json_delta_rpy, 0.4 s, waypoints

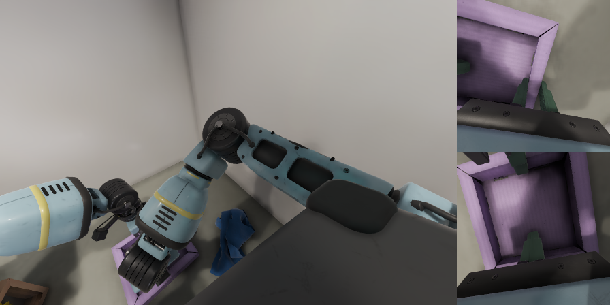R 376 55 16, 30 5 -95, 18 -98 0, 0. L 511 73 28, 3 1 -100, 99 17 4, 23. Base. Camera 150 -47 583, 64 -41 -65, -55 -84 0

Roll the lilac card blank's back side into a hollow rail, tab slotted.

{"right": {"position": {"x": 3.2, "y": -0.9, "z": -15.8}, "rotation": {"roll": -0.3, "pitch": -0.2, "yaw": 0.2}}, "left": {"position": {"x": -1.8, "y": 0.3, "z": -10.6}, "rotation": {"roll": -0.1, "pitch": 0.7, "yaw": -0.2}, "grip": 0.18}, "base": {"forward": 0.2, "left": -0.2, "turn_left": 0.0}}
